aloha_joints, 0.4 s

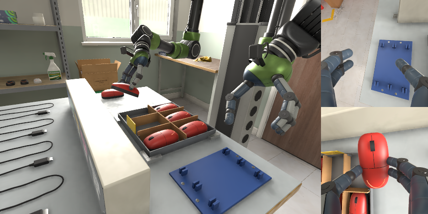R joints -11 -1 109 46 -72 88, 551 -41 122, 51 17 -84, 5 -98 -17, 43, tips 0 -30 144, 12 29 146, -12 31 146. L joints 39 -5 124 39 -104 53, 470 425 173, 58 30 -76, 10 -95 -30, 79, tips 0 49 146, 12 -48 146, -12 -48 147. Torso joints 647. Camera 792 585 333, -49 -77 -41, -85 52 4
[0.679, -0.083, 2.158, 0.685, -1.811, 0.924, 0.63, 0.000, 0.049, 0.146, 0.012, -0.048, 0.146, -0.012, -0.048, 0.147, -0.197, -0.025, 1.899, 0.796, -1.249, 1.543, 0.34, 0.000, -0.030, 0.144, 0.012, 0.029, 0.146, -0.012, 0.031, 0.146, 0.647]

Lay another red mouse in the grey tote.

[0.680, -0.083, 2.157, 0.685, -1.811, 0.924, 0.63, 0.000, 0.049, 0.146, 0.012, -0.048, 0.147, -0.012, -0.048, 0.147, -0.456, 0.182, 1.720, 0.635, -1.279, 1.922, 0.23, 0.000, -0.001, 0.133, 0.012, 0.005, 0.139, -0.012, 0.006, 0.139, 0.647]
